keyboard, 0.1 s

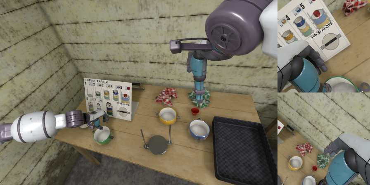R 140 303 331, 0 100 0, 13 0 99, 119, tips 21 -14 152, 30 130 154, 6 130 155. L -366 759 495, -1 100 -1, -36 -1 -93, 34, tips 21 -31 153, 30 -85 155, 6 -85 154. Base. Camera 858, -11 70 71, 99 15 0

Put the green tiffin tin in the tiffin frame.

L> d1 f14 w1 x1
